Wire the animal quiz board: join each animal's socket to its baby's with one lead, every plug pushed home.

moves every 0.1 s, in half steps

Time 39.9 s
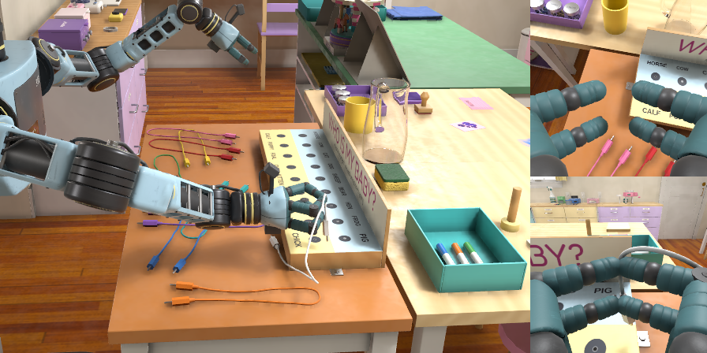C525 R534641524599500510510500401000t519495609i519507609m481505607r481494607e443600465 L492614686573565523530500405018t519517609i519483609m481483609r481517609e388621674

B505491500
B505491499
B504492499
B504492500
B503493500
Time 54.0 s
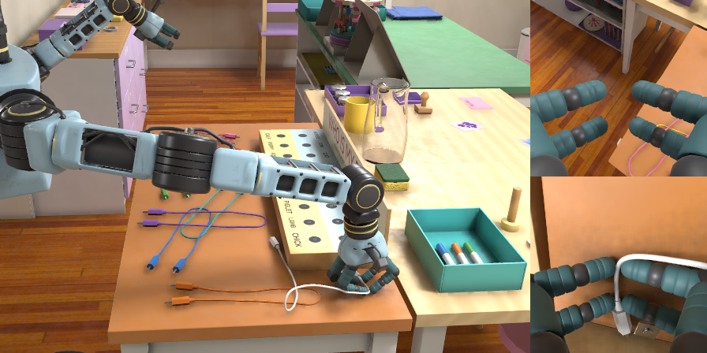C525 R550675504513599504405514470002t519491609i519509608m481510608r481490609e471602482 L433613722558564549564500424018t519517609i519483609m481483609r481517609e343621671

Rt500505500i500496501m500502501r500499500
Rt500506500i500496501
Rt500502498i500498499m500498499r500504498
Rt500504496i500494496m500493497r500508496
Rt500507494i500490493m500489494r500512493
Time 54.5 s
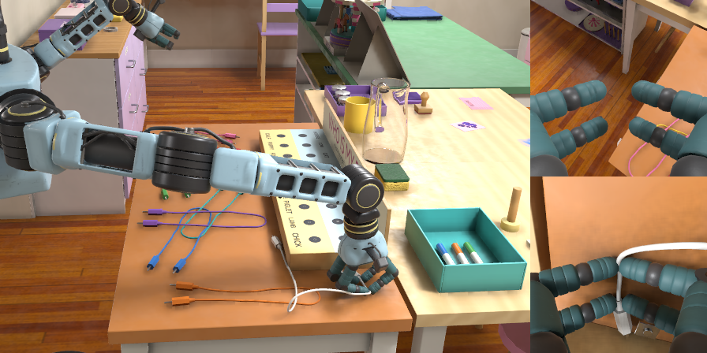C525 R550675504513599504405514470000t519493610i519508608m481510608r481491608e471602482 L433613722558564549564500424018t519517609i519483609m481483609r481517609e343621671

Rt500507494i500490493m500490494
R498500501
R498496501
R498486501
R498476501e500484500
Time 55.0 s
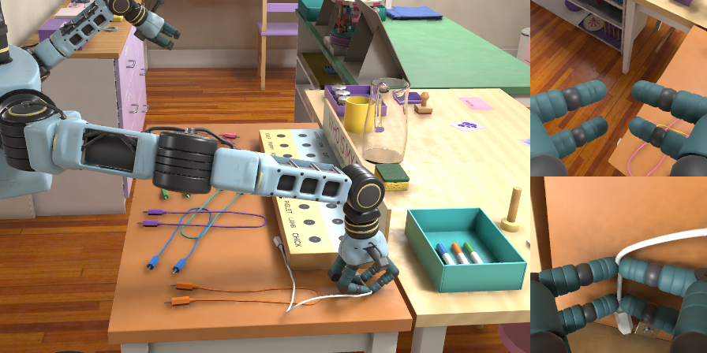C525 R550674504513599504405514470000t519493609i519508608m481509608r481492608e471601482 L434613722558564549564500424018t519517609i519483609m481483609r481517609e342621671

R498458499e498476499
R498446499
R496456499
R498472501
hold
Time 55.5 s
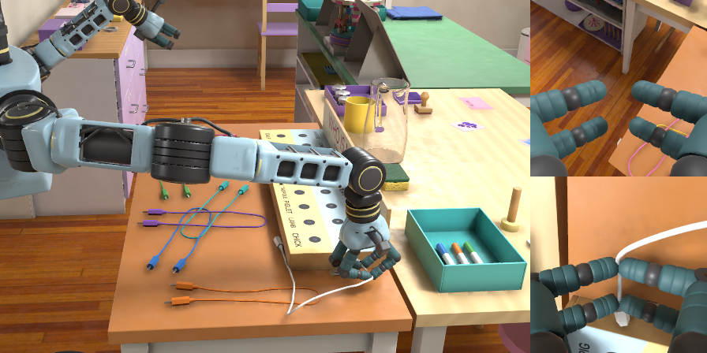C525 R550667504513599504405514471000t519493609i519508608m481509608r481493608e470597481 L433613722558564549564500424018t519517609i519483609m481483609r481517609e343621671

R498496501t500506496i500492495m500493495r500507495
Rt500504497i500495497m500496497r500504497
Ri500494497m500495497
Rt500505496i500494496r500504497
R495500497i500493496m500494496r500505497
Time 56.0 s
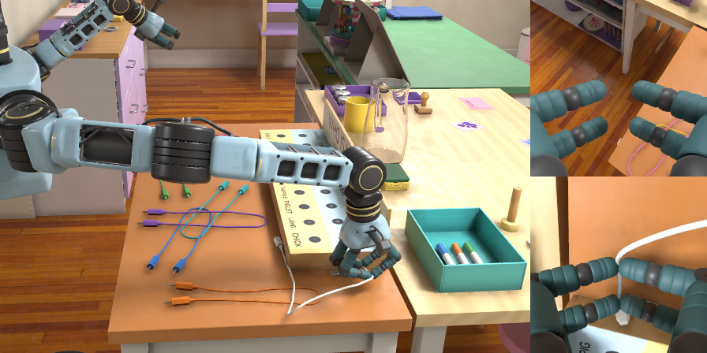C525 R550666504513599504405514470000t519493609i519508608m481509608r481494607e470597481 L434613722558564549564500424018t519517609i519483609m481483609r481517609e343621671

R486506487499500504500t500506496i500492495m500493495r500505496
R476512473496502509500r500506496
R467518463495504514500t500507495i500491494m500492494r500507495
R464520458496504516500
R462522456496504516500
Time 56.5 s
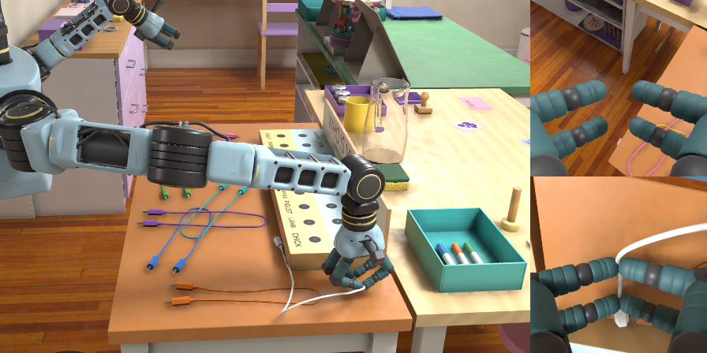C525 R546669499507600502404508472000t519493609i519508608m481508608r481494608e470597478 L433613722558564549564500424018t519517609i519483609m481483609r481517609e343621671

R464522460496504516500
R473524470497502511500
R483526484
R492520494t500503497i500495496m500496496r500503497
Rt500495499i500503499m500503499r500495500
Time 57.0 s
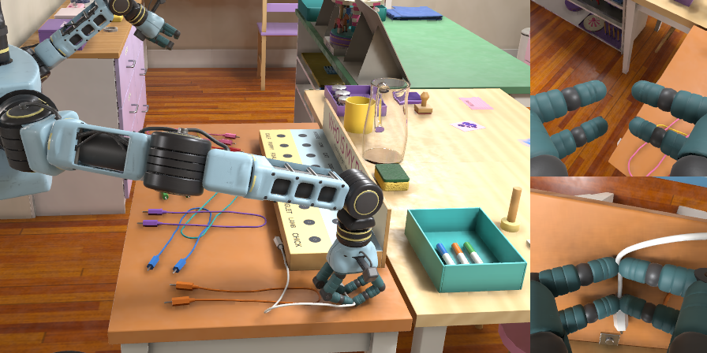C525 R541674494500600500404500473000t519493609i519508608m481508607r481493607e469599476 L433613722558564549564500424018t519517609i519483609m481483609r481517609e343621671

Rt500490500i500509501m500509502r500489502
Rt500490500i500510501m500510502r500489502
Rt500492500i500509501m500509502r500490502
Rt500497500i500504501m500504501r500496501
hold
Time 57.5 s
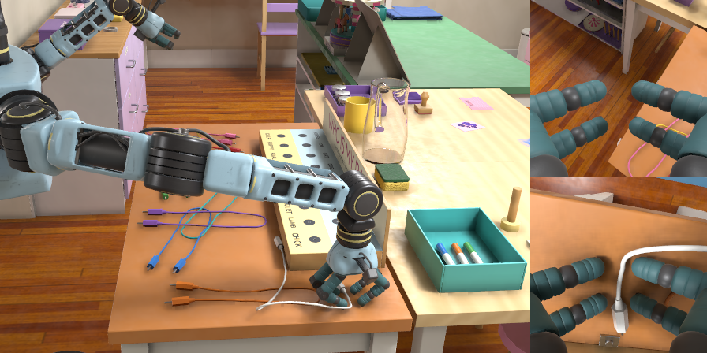C525 R541675494500600500404500473020t519482609i519518609m481518609r481482609e469600476 L434613722558564549564500424018t519517609i519483609m481483609r481517609e343621671

hold
R498504499
R498510499t500505500i500495500m500495500r500505500
hold
Rt500505500i500495500m500495500r500505500
Rt500505500i500495500m500495500r500505500
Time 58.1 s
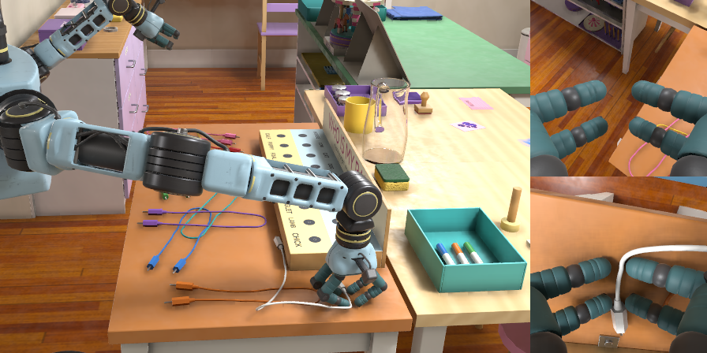C525 R541675494500600500404500473009t519487608i519513608m481513608r481487608e469600476 L433613722559564549564500424018t519517609i519483609m481483609r481517609e343621671

Rt500504501i500496501m500496501r500505501
Rt500504501i500496501m500496501r500504501
Rt500504501i500496501m500496501r500502501
Rt500505501i500496501m500501501r500499501
Rt500505500i500495500
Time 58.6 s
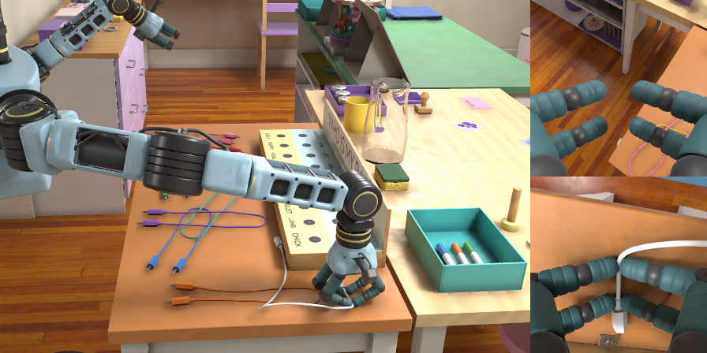C525 R541675494500600500404501473000t519493609i519509609m481510609r481490609e469600476 L433613722559564549564500424018t519517609i519483609m481483609r481517609e343621671

Rt500500499i500499500m500499500r500501500
Rt500502498i500495497m500494497r500505497
Rt500505496i500492494m500491494r500509494
Rt500507495i500490493m500489493r500511493
R499506498
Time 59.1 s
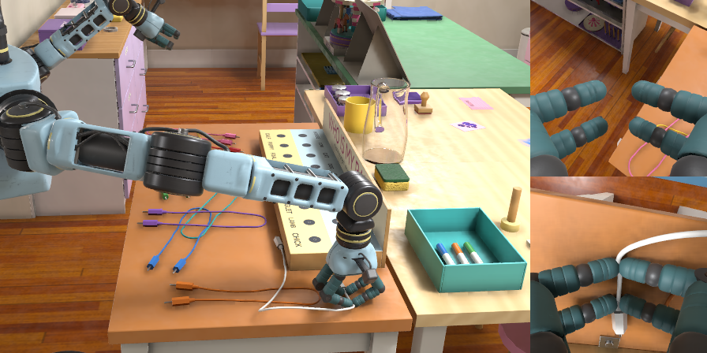C525 R541675494500600500404500473000t519493608i519508608m481508608r481491608e469600476 L433613722558564549564500424018t519517609i519483609m481483609r481517609e343621671

R498500499m500491494r500509494
R498492499
R498480499
R498460499t500505497i500492495m500492495r500508495
R498446499t500503498i500495497m500495497r500505497
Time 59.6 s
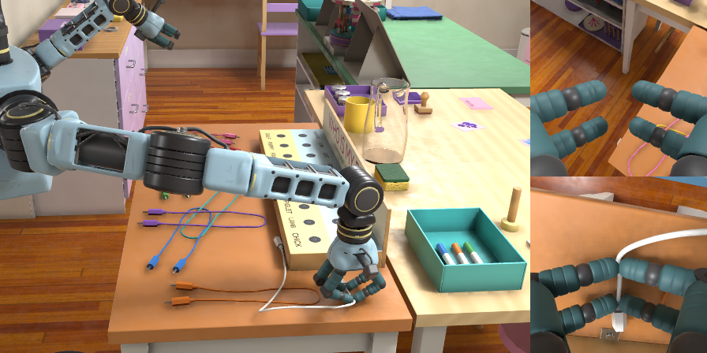C525 R541672494500600500404500473000t519493609i519508608m481508608r481491608e469599476 L434613722558564549564500424018t519517609i519483609m481483609r481517609e343621671

R498454499i500496498m500496498r500504498
Rt500503498
hold
hold
hold
hold
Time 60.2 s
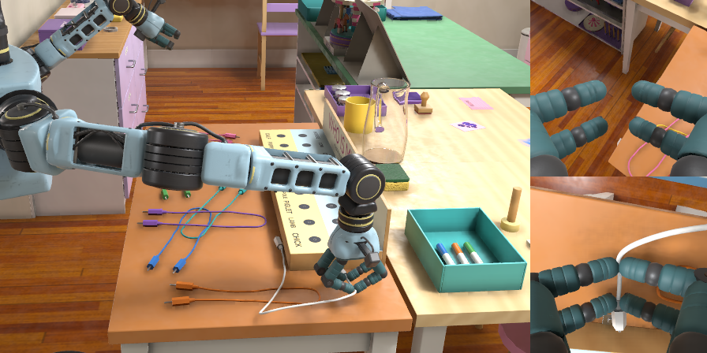C525 R541667494500600500404500473000t519493609i519508609m481508609r481491609e468597475 L434613722558564549564500424018t519517609i519483609m481483609r481517609e343621671

R498492499502498499500
R496452499507488494500
R496410499513474486500
R494392502521460478500
R494400502527448470500i500494496m500495496r500505496
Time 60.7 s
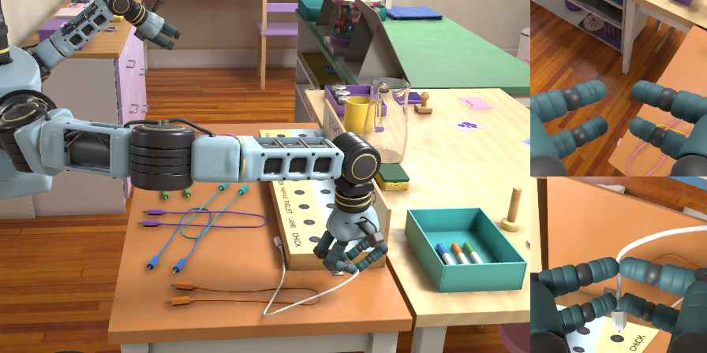C525 R541654494508599508409510459000t519493609i519508609m481508609r481491609e465593468 L433613722558564549564500424018t519517609i519483609m481483609r481517609e343621671

R495418505530444465500t500504497m500494495r500506495
R498428507531442461500t500505497i500493495m500493495r500507495
R497436511530444459500t500505496i500492494m500492494r500508494
R495440514529446455500t500506495i500491493m500491493r500509493
R494446518529448453500i500490493
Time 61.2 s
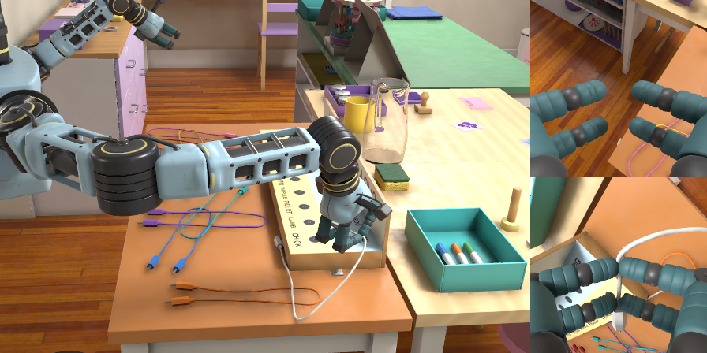C525 R541640497526590535439544434000t519493608i519508608m481508609r481491608e455595455 L433613722558564549564500424018t519517609i519483609m481483609r481517609e343621671

R494452522528452449500r500509493
R495460526527454445500
R493466529526458441500
R492472533523462438500
R491480536522468436500
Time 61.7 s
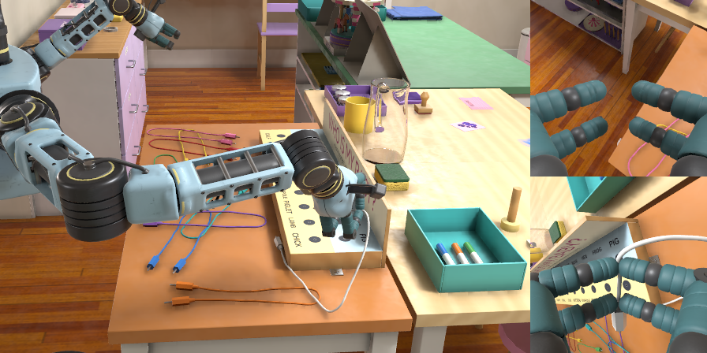C525 R541632504543567560485571431000t519493608i519507608m481508608r481491608e445600446 L433613722558564549564500424018t519517609i519483609m481483609r481517609e343621671

R487488539519474433500
R486498541516480429500
R481502544513488426500
R478504549509496425500e460528482
R475504552501508427500e467526486
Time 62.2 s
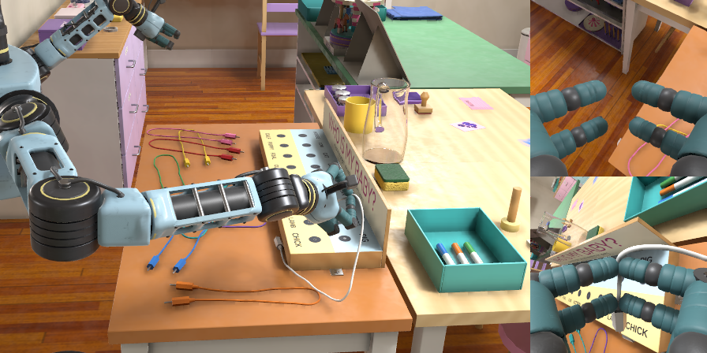C525 R539631512560538571526574439000t519493608i519507608m481508608r481491608e436604441 L433613722558564549564500424018t519517609i519483609m481483609r481517609e343621671

R471504555496516429500
R470500558488524433500
R468498558484528438500
R467498556477534446500
R470500551471540452500
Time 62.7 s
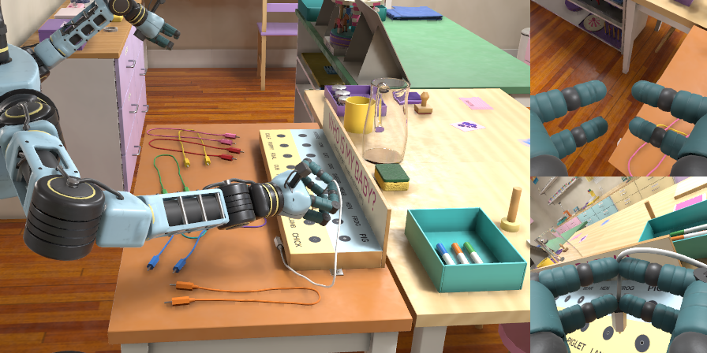C525 R534631524581510558546551427000t519493608i519507608m481508608r481491608e436604441 L433613722558564549564500424018t519517609i519483609m481483609r481517609e343621671

R474504544464546460500
R478510535458550466500
R482516525452552474500
R486526518449552478500e587498570
R491544513455544485500
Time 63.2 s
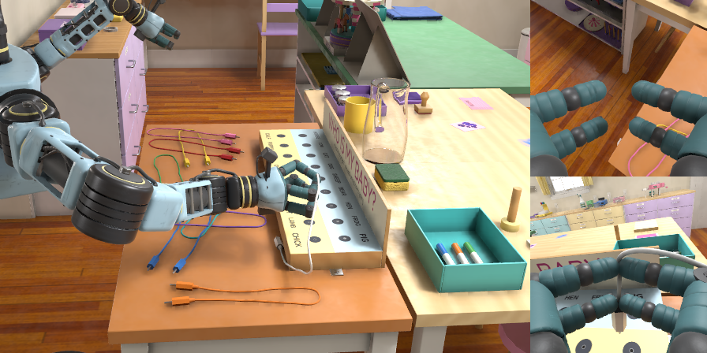C525 R530633530596502527526517405000t519493608i519507608m481508608r481492608e450604450 L433613722558564549564500424018t519517609i519483609m481483609r481517609e343621671

R496558507464534489500
R499548502478522494500
Rt500505497i500492495m500492495r500508495
R498510499t500503498i500495497m500495497r500505497
Ri500496498m500496498r500504498
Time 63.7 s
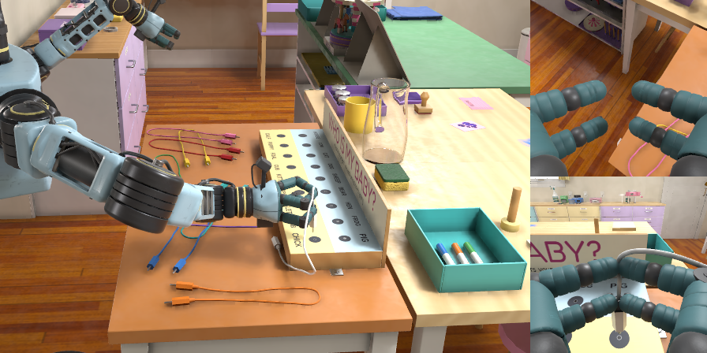C525 R530641531599500511511500401000t519493609i519507609m481508609r481491609e459605459 L433613722558564549564500424018t519517609i519483609m481483609r481517609e342621671

Rt500503498
Rm500496497
R499498498
R499498498
hold
R500506500
R502512499
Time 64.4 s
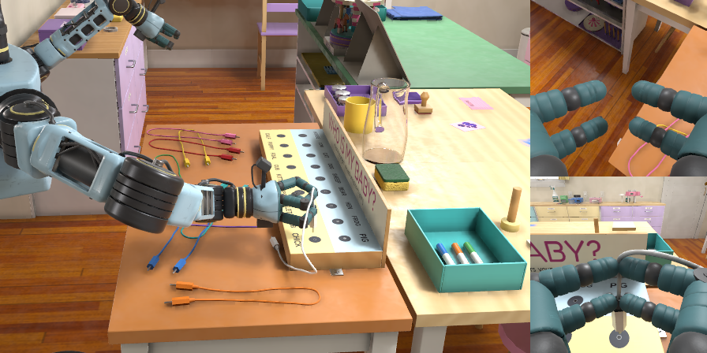C525 R530642531599500511511500401000t519493609i519508609m481508609r481491609e459605460 L433613722558564549564500424018t519517609i519483609m481483609r481517609e342621671

R504516499
R504514499
R504510499
R504510499
R504510499
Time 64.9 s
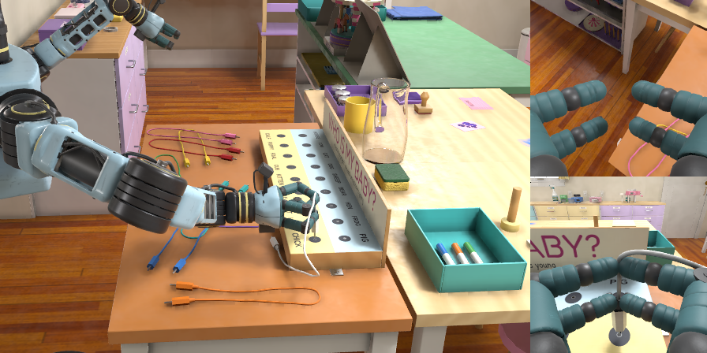C525 R531645531599500511511500401000t519493609i519508609m481508609r481491609e460606461 L433613722558564549564500424018t519517609i519483609m481483609r481517609e342621671

R504510501
R502510499
R499510498
R497510497
R495512495
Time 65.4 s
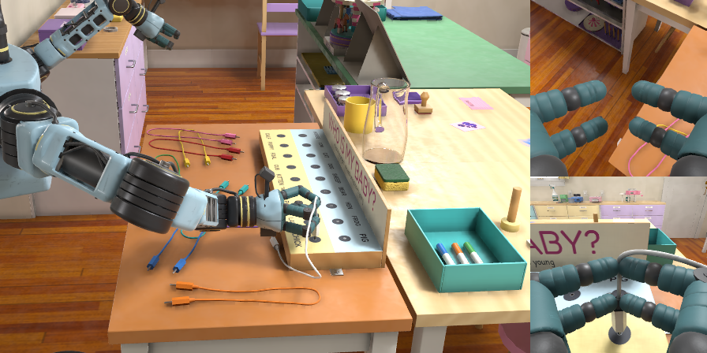C525 R531647531599500511511500401000t519493609i519508609m481508609r481491609e461606462 L433613722558564549564500424018t519517609i519483609m481483609r481517609e342621671

R495516495i500495496m500494496r500505496
R497522497t500504497i500494496m500493495r500506495
R499524496t500505497i500493495r500507495
R499524496t500506496i500492494m500492494r500508494
R501526496i500491493m500491493r500509493
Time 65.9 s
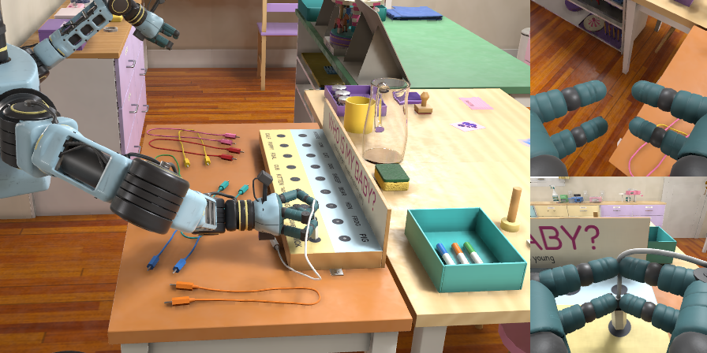C525 R530648531599500511511500401000t519493609i519507609m481508609r481491609e461607463 L433613722559564549564500424018t519517609i519483609m481483609r481517609e343621671

R503528497t500506495r500510493
hold
hold
R499518496m500490493
hold
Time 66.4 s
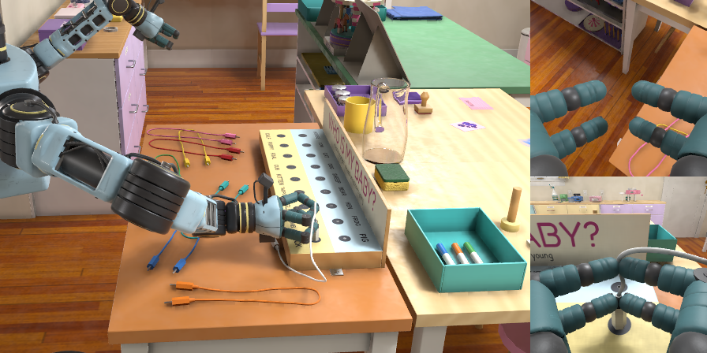C525 R531650531599500511511500401000t519494608i519507608m481508609r481492609e462608463 L433613722559564549564500424018t519517609i519483609m481483609r481517609e343621671

hold
R499508496
R499500496t500506496r500509493
R499498496t500502498i500495496m500495495r500505495
Rt500494499i500504499m500503498r500497498
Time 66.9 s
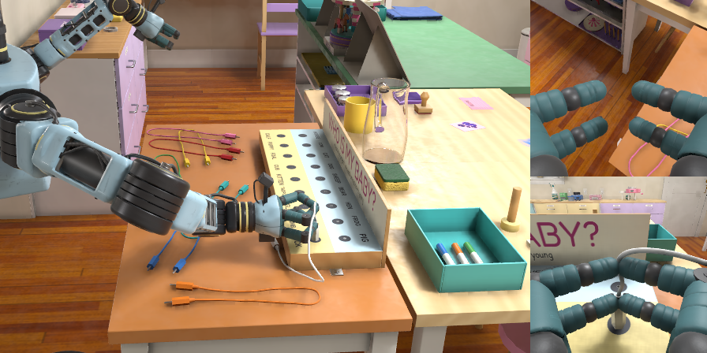C525 R531650531599501511511500401000t519494609i519507608m481507608r481493608e461607463 L433614722558564549564500424018t519517609i519483609m481483609r481517609e343621671

Rt500489501i500509501m500510501r500491501
Rt500489501i500511501m500511502r500490502
Rm500510502r500490502
Rt500497500i500504500m500504501r500495501
Rm500501500r500498500
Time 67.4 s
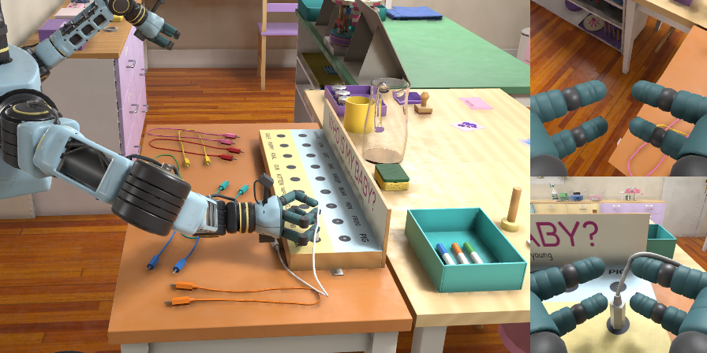C525 R531650531599501511511500401020t519482609i519518609m481518609r481482609e461607463 L433613722558564549564500424018t519517609i519483609m481483609r481517609e343621671

Rt500501500r500501500
Rr500501500
hold
hold
hold
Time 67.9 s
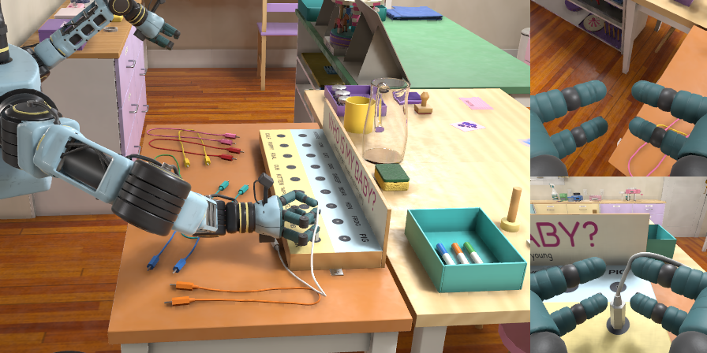C525 R531650531599500511511500401019t519483609i519518609m481518609r481482609e461607463 L433613722558564549564500424018t519517609i519483609m481483609r481517609e342621671

Ri500500501
hold
R499498498
hold
hold
R491496498
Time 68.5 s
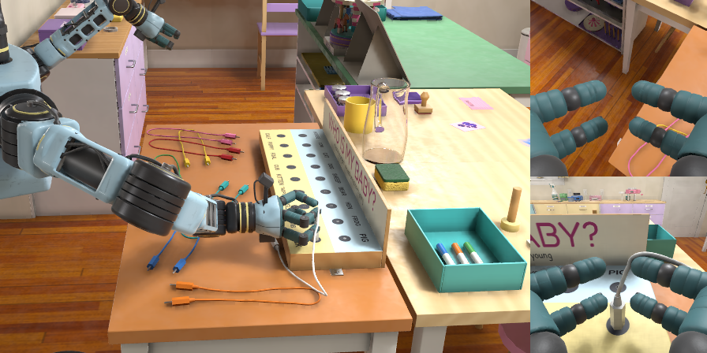C525 R531650531599500511511500401018t519483609i519517609m481518609r481482609e461607462 L433613722558564549564500424018t519517609i519483609m481483609r481517609e342621671

R482490496
R472476495
R469460494502498499500i500501500
R476438494510486499500
R486424495520472499500
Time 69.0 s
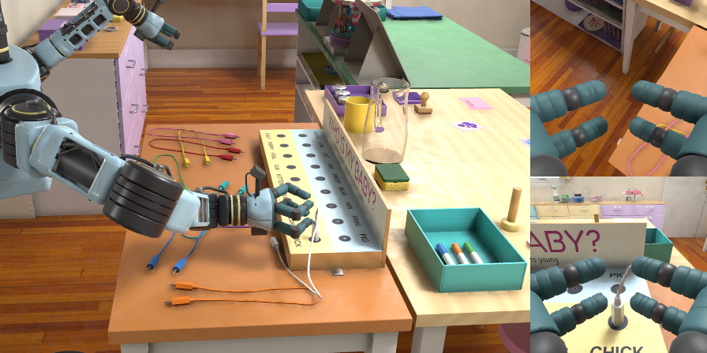C525 R526644530599500513513501401019t519483609i519518610m481518609r481482609e458606458 L433613722558564549564500424018t519517609i519483609m481483609r481517609e342621671

R492428494527456501500
R492444494530446504500
R488464493527440509500i500499500
R481478493523438517500
R478488494513438526500
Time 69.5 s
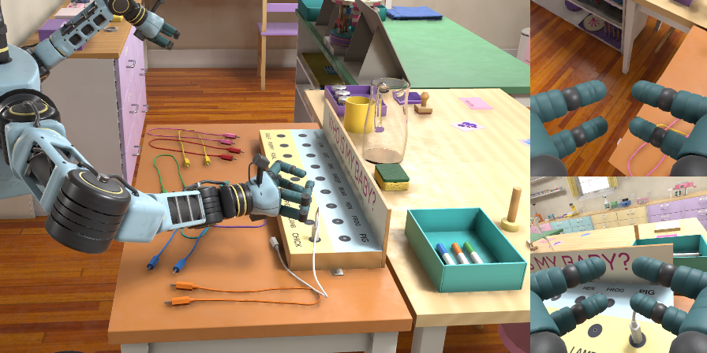C525 R525633530591498542541519411019t519483609i519518610m481518609r481482609e441604444 L433613722559564549564500424018t519517609i519483609m481483609r481517609e343621671

R473496493505440534500e424508462
R471498493498448540500e439516475
R472500495491454544500
R472498497484460550500e483490492
R472496503479464553500
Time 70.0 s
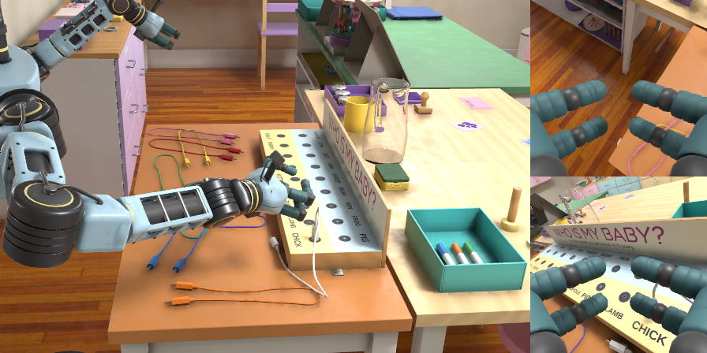C525 R519632530564519574565536433018t519483609i519517609m481518609r481482609e429605438 L433613722558564549564500424018t519517609i519483609m481483609r481517609e343621671

R472496505472470559500
R473496509466476561500
R474496511462484560500
R474496513458492559500
R475494515453500558500
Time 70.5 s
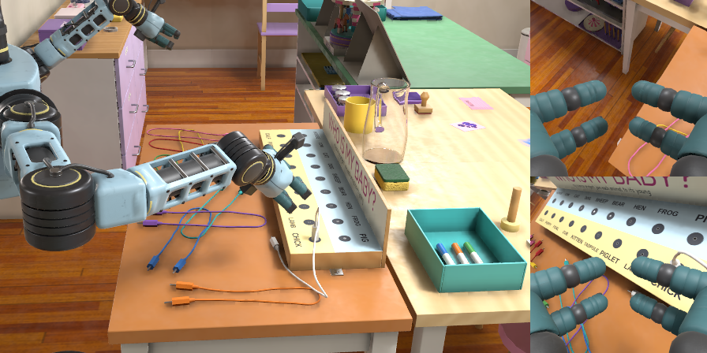C525 R513633532536557574558548434018t519483609i519517609m481518609r481482609e436600441 L433613722558564549564500424018t519517609i519483609m481483609r481517609e343621671

R477494516450504555500
R478496518447510551500
R478496520446514547500
R480502520443520542500e586484583
R482508517439524537500
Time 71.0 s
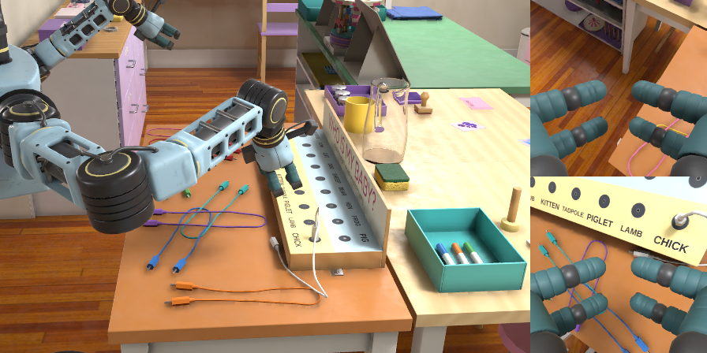C525 R508633536513588545537538415018t519483609i519517609m481518609r481482609e453599453 L433613722558564549564500424018t519517609i519483609m481483609r481517609e343621671

R485518514438528531500
R489532513438530525500
R492562510447528518500
R495586505456524512500
R496574501
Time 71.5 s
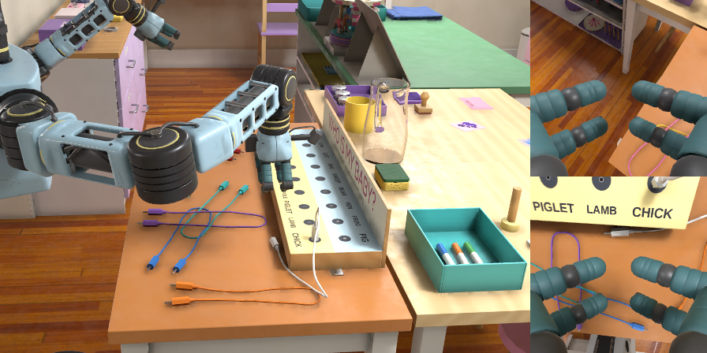C525 R506642537501600506514506401018t519483609i519517609m481518609r481482609e466597469 L433613722558565549564500424018t519517609i519483609m481483609r481517609e342621671

R498544499486508502500
hold
hold
hold
hold
R499530504t500505500i500495500m500495500r500505500
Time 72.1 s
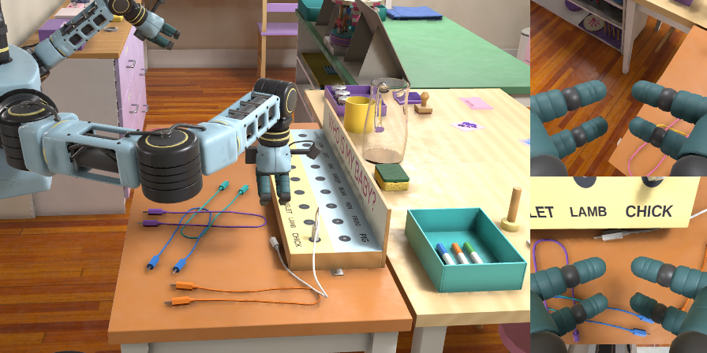C525 R506648537500600500511500401018t519483609i519517609m481518609r481482609e467598471 L433613722558564549564500424018t519517609i519483609m481483609r481517609e342621671

R496562509
R495588512t500505500i500495500m500495500r500505500
R497596511t500505500i500495500m500495500r500505500
R498586509t500505500i500495500m500495500r500505500
R499574504t500505500i500495500m500495500r500505500
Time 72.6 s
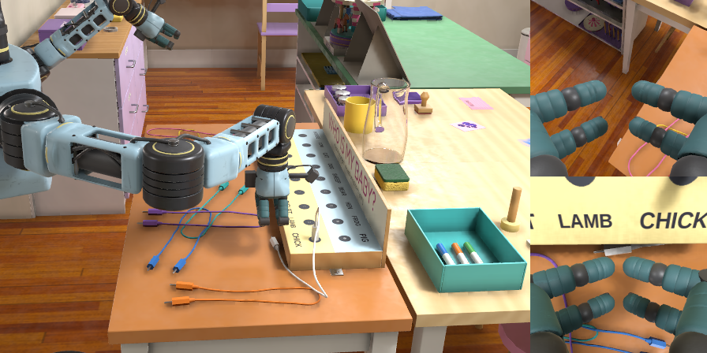C525 R506663540500600500511500401004t519490609i519510610m481511609r481489609e468603473 L433613722558564549564500424018t519517609i519483609m481483609r481517609e342621671

R498558501t500505500i500495500m500495500r500505500e505512511
R499546498t500504500i500495500m500495500r500505500
R499536498t500502499i500497498m500497498r500503498
R499528498t500504497i500493495m500494496r500506496
R498522499i500494496m500495496r500505496
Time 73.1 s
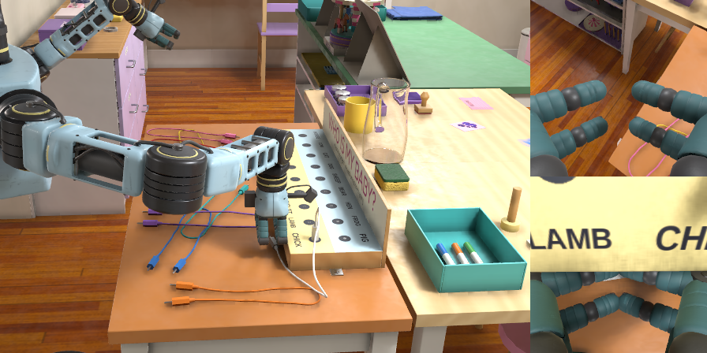C525 R506673540500600500511500401000t519494609i519507610m481506609r481494609e468605474 L433613722558564549564500424018t519517609i519483609m481483609r481517609e343621671

R493516498500498500500
R480508493500492500500
R463504487500486500500
R452500484500480500500t500504497i500494495m500495496r500505496
R446500483501478502500t500505497i500493495m500494496r500506496
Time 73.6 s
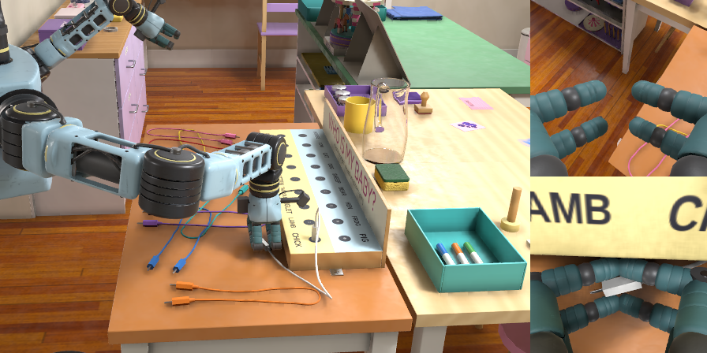C525 R501675538501600500517500401000t519495609i519506609m481506609r481494609e467606471 L433613722558564549564500424018t519517609i519483609m481483609r481517609e342621671

R445500481501476502500t500505496i500492494m500493495r500507495
R445500481501476502500t500506496i500491493m500492494r500508494
R445500481500476500500i500490493m500491494r500509494
R450498482500478500500i500492494m500493495r500507495
R466490488500484500500t500501499i500497498m500498499r500502499
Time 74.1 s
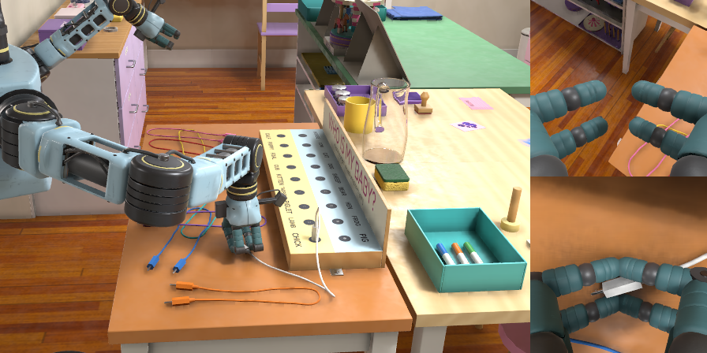C525 R491675535501600500533500406000t519495609i519506609m481505608r481495608e463605465 L433613722558564549564500424018t519517609i519483609m481483609r481517609e343621671

R486480493t500500499i500499498m500500499r500500499
R498462499t500496500i500503499m500503500r500497500
R501442498t500491500i500509500m500509500r500491500
R499406498499508502500t500487500i500512500m500512500r500488500
R499378498499520502500
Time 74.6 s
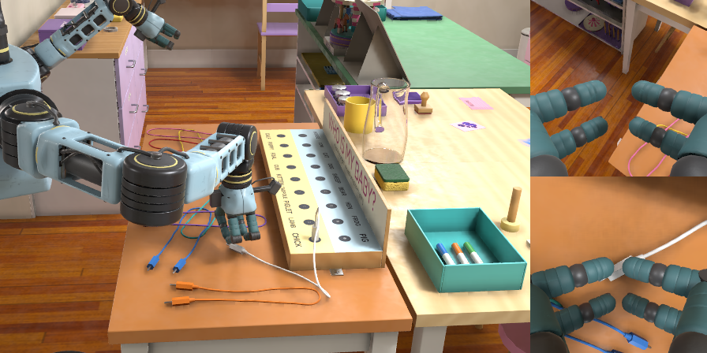C525 R489666534500600500536500407010t519487609i519513609m481513609r481487609e462603463 L434613722558564549564500424018t519517609i519483609m481483609r481517609e343621671

R499376498499540502500
R501396498501556502500t500499500i500502500m500502500e501468504
R503430495501566504500
R505458495499572504500
R506480492499572504500r500501500
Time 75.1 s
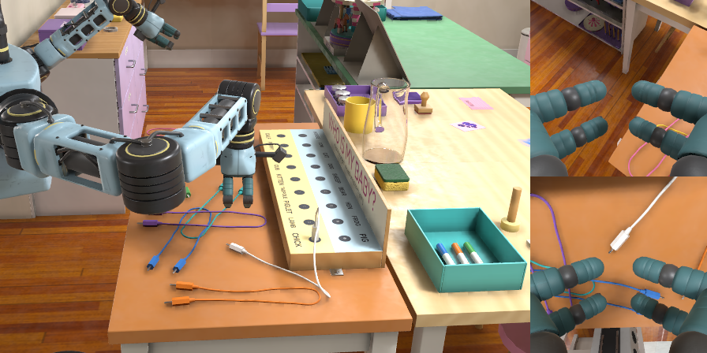C525 R489648534499600501506501400021t519481609i519518609m481518609r481481609e462598463 L433613722558564549564500424018t519517609i519483609m481483609r481517609e342621671

R508492492499572502500t500501500i500499500m500499500
R510498491499572502500
R508498492499572502500
R507498496498572501500
R506498498498572499500
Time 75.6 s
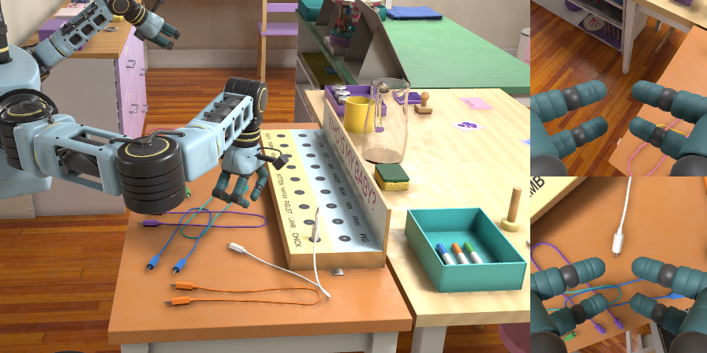C525 R491646533497600501456499410019t519482609i519518609m481518609r481482609e462598463 L433613722558564549564500424018t519517609i519483609m481483609r481517609e342621671

R504500501499566496500
R502500501498556494500
R500500500499536496500
hold
hold
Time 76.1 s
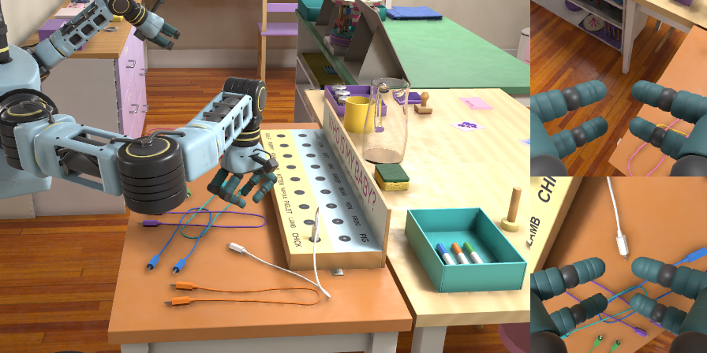C525 R492646533500600500424500435019t519482609i519518609m481517609r481482609e462598463 L433613722558564549564500424018t519517609i519483609m481483609r481517609e342621671

R499500498500502500500
hold
hold
R508532490500492500500
R516564481500486500500
R522592473500480500500
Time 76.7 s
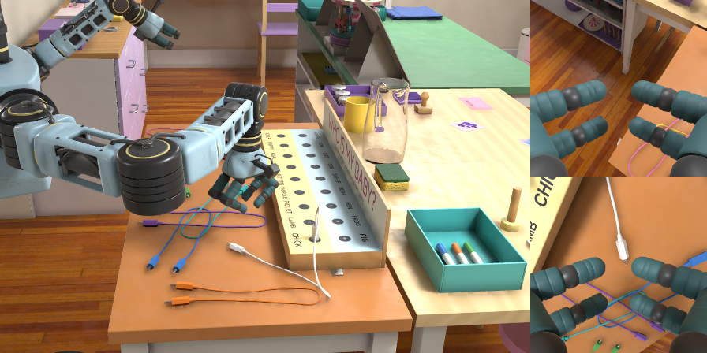C525 R493650532499600500425499434019t519482609i519518609m481517609r481482609e461599462 L433613722558564549564500424018t519517609i519483609m481483609r481517609e342621671

R524600473499478498500
R519602476499476498500e497518495
R514598482501478498500
R507580488501484498500
R504560493
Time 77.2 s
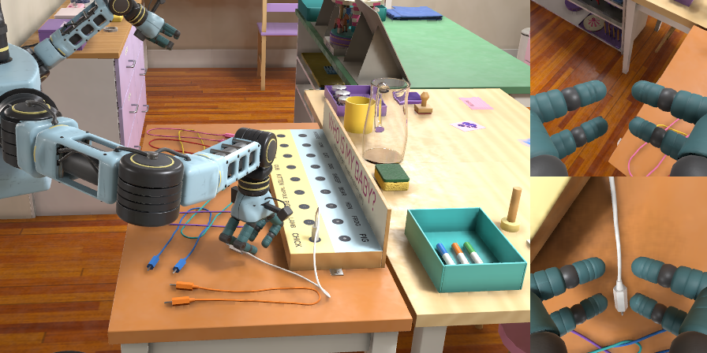C525 R497670528499600500436499423019t519482609i519518609m481517609r481482609e461603462 L433613722558564549564500424018t519517609i519483609m481483609r481517609e342621671

R501540498
R499526498
R498514499
R498510499t500505500i500496500m500496500r500505500
Ri500496501m500496501
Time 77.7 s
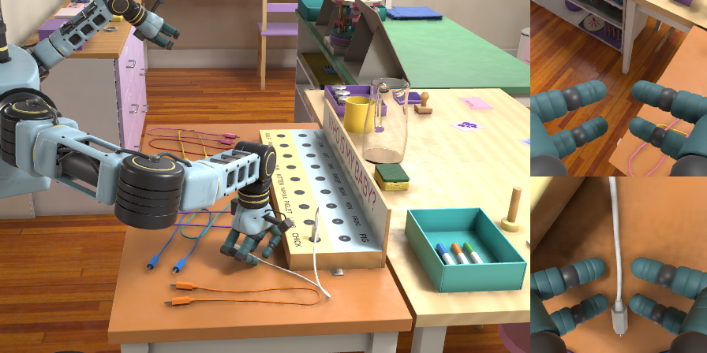C525 R497675528500600500437500422017t519483608i519517608m481517608r481483608e461605462 L433613722559564549564500424018t519517609i519483609m481483609r481517609e342621671

Ri500496501m500496501r500504501
Rt500504501i500496501m500496501r500504501
Rt500504501i500496501m500496501r500504501
Rt500504501i500496501m500496501r500504501
Rt500504501i500496501m500496501r500504501
